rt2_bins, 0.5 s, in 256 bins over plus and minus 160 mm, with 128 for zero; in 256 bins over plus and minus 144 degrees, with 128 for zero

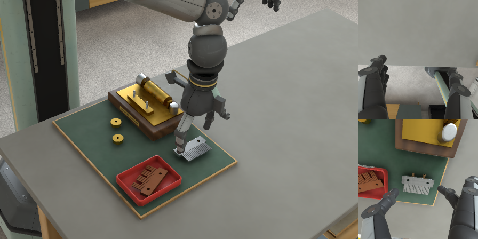R 602 56 62, -1 0 -100, -28 96 0, 84, tips 0 -52 145, 23 99 132, 0 50 147, -23 98 133. L 375 416 178, 0 0 -100, 0 -100 0, 126, tips 0 76 145, 23 -74 147, 0 -74 147, -23 -74 147. Base. Camera 1219 -528 830, -57 50 -65, 59 80 8

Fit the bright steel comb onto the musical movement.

0 128 130 106 128 128 128 84 128 128 128 128 128 128 128 128 128 128 128 128 128 128 128 128 128 128 0 128 128 128 128 128 128 128 128 128 128 128 128 128 128 128
